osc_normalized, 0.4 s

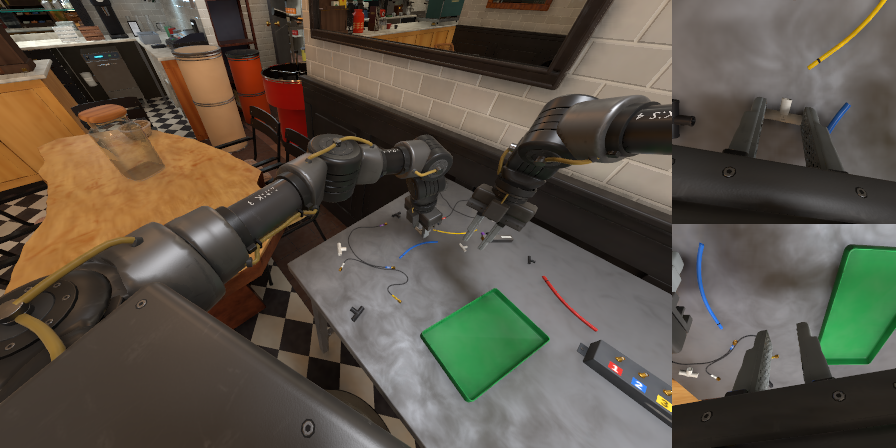R 577 -99 142, -24 9 -97, -33 -94 0, 26. L 685 22 14, 21 -16 -97, -61 -79 0, 35. Base. Camera 121 37 556, 61 32 -72, 47 -89 0

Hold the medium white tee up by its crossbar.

[0.000, 0.000, 0.000, 0.000, 0.000, 0.000, 0.53, -0.033, 0.035, 0.227, 0.000, 0.000, 0.000, 0.55, 0.000, 0.000, 0.000]
